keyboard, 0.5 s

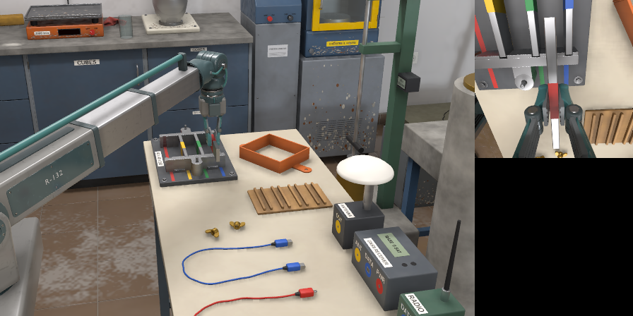R -70 687 1585, 1 100 0, 98 0 20, 10. Base. Camera 804, 0 43 90, 100 0 0

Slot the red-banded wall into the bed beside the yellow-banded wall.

> a108 f4 w65 x10
